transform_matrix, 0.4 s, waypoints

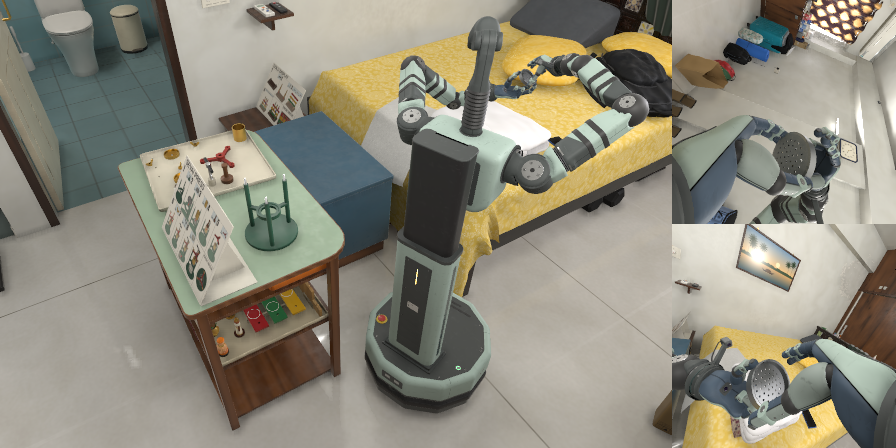R 513 22 1193, 2 58 -82, 86 40 30, 80, tips 13 -7 104, 20 86 105, 5 86 105, -9 34 55. L 516 36 1173, -2 -56 83, -49 73 49, 58, tips 12 -5 105, 20 -75 106, 5 -76 105, -8 -36 47. Base. Camera -1222 -568 2032, 56 49 -67, 65 -76 -2
right matrix: -0.505 0.863 0.019 0.513 0.711 0.404 0.576 0.022 0.489 0.305 -0.817 1.193; gripper: 0.080; thumb: 0.013 -0.007 0.104; index: 0.020 0.086 0.105; middle: 0.005 0.086 0.105; ring: -0.009 0.034 0.055
left matrix: 0.874 -0.486 -0.015 0.516 0.393 0.726 -0.564 0.036 0.285 0.487 0.826 1.173; gripper: 0.058; thumb: 0.012 -0.005 0.105; index: 0.020 -0.075 0.106; middle: 0.005 -0.076 0.105; ring: -0.008 -0.036 0.047
base: 0.000 0.000 0.000

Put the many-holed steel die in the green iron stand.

right matrix: -0.506 0.862 0.019 0.513 0.711 0.404 0.576 0.027 0.489 0.305 -0.817 1.186; ring: -0.009 0.034 0.056
left matrix: 0.874 -0.485 -0.015 0.516 0.393 0.726 -0.564 0.036 0.285 0.487 0.826 1.173; gripper: 0.043; thumb: 0.013 -0.030 0.102; index: 0.018 -0.062 0.106; middle: 0.005 -0.062 0.104
